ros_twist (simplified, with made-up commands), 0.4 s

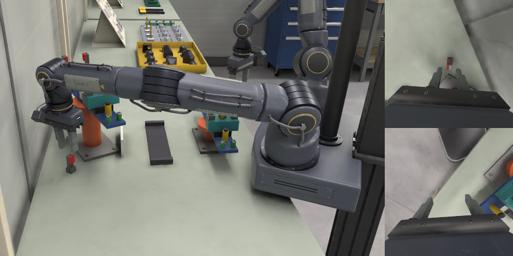R 322 -280 972, 0 0 -100, 28 96 0, 80. L 656 327 941, -1 -10 -99, 100 -9 0, 33. Base. Camera -13 1175 1536, 30 -84 -45, -93 -35 4

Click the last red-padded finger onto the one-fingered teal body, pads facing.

right_twist: {linear: {x: 0.000, y: 0.001, z: -0.002}, angular: {x: 0.00, y: 0.00, z: 0.00}}
right_gripper: {position: 0.080}
left_twist: {linear: {x: 0.002, y: -0.002, z: -0.024}, angular: {x: 0.00, y: 0.01, z: 0.00}}
left_gripper: {position: 0.034}
cmd_vel: {linear: {x: 0.000, y: 0.000}, angular: {z: 0.000}}
